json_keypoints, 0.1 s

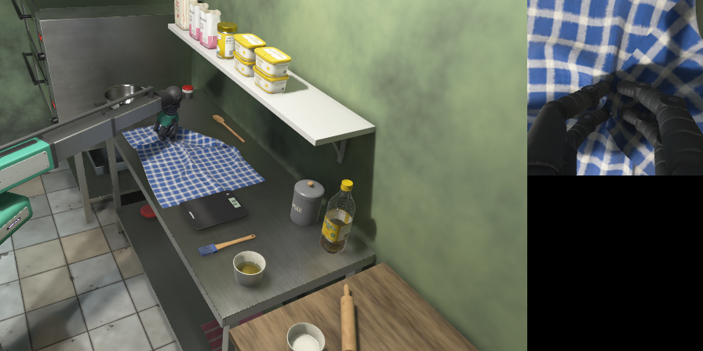R 275 930 25, -28 16 -95, 51 86 0, 6, tips 18 -12 146, 18 10 146, -18 14 146, -18 -14 146. Camera 1059 -688 1039, -15 81 -56, 97 24 9
{"arm": {"points": [308.4, 909.9, 138.5, 268.0, 918.7, 25.1, 281.1, 940.7, 25.0], "thumb": [18.3, -11.6, 145.9], "index": [18.4, 10.0, 145.8], "middle": [-18.4, 14.2, 146.3], "ring": [-18.4, -14.3, 146.1]}}

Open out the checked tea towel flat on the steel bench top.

{"arm": {"points": [308.3, 908.9, 138.4, 266.8, 916.0, 25.1, 282.0, 941.4, 25.0], "thumb": [18.3, -14.6, 145.9], "index": [18.4, 13.0, 145.8], "middle": [-18.4, 16.2, 146.3], "ring": [-18.4, -16.3, 146.1]}}
